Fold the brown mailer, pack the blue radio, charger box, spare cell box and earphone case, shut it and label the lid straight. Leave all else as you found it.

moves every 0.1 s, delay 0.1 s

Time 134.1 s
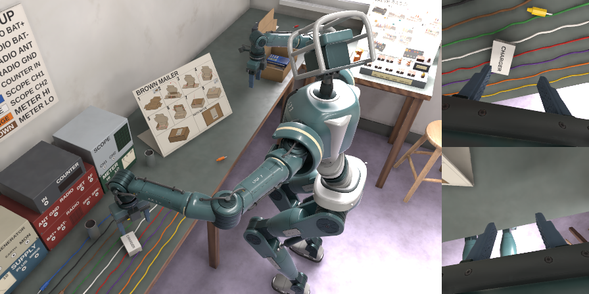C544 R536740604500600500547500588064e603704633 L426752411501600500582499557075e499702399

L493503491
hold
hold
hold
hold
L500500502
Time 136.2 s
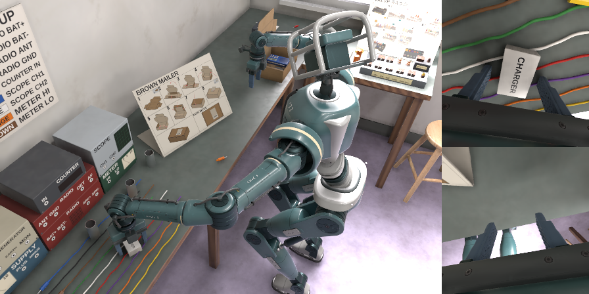C544 R536740604500600500547500588064e603704633 L424771409500600500584500555075e497706400

hold
hold
L501500499
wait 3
L500500500500500500460
L500500500500500500460
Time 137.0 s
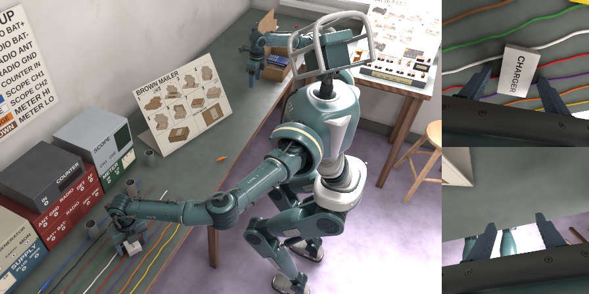C544 R536740604500600500547500588064e603704633 L424771409500600500584500555075e498706400

L500500500500500500460
L500500500500500500460
L500500500500500500460
L500500500500500500460
L500500500500500500490
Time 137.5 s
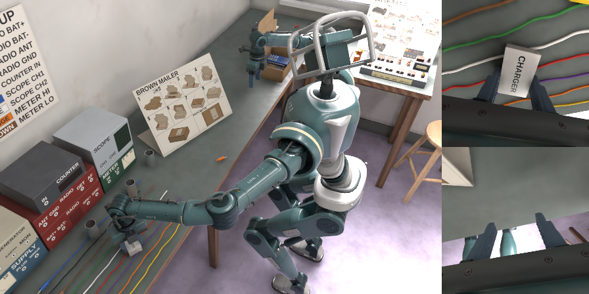C544 R536740604500600500547500588064e603704633 L424771409500600500584500555044e498706400

L500500500500500500490
L500497500500500500490
L500491500
L500481500
L500470500
L506468510
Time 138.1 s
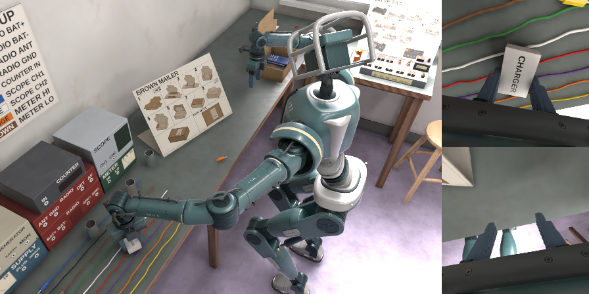C544 R536740604500600500547500588064e603704633 L424764409500600500584500555044e498705399

L518477528
L527485541500498500500
L530488546501494499500
L530488546501491499500
L530488546501490499500
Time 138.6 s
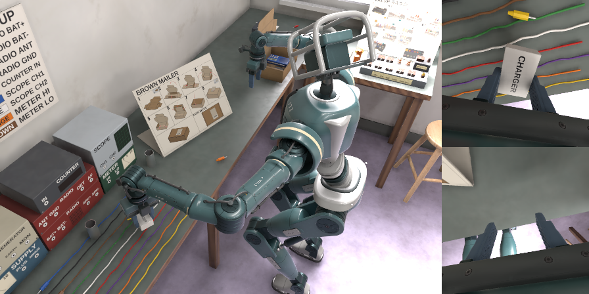C544 R536740604500600500547500588064e603704633 L436755428499600500579501561044e503704395

L530488547500489499500
L530488547500487499500
L530489547501487499500
L530489547501487499500
L530488547501487499500
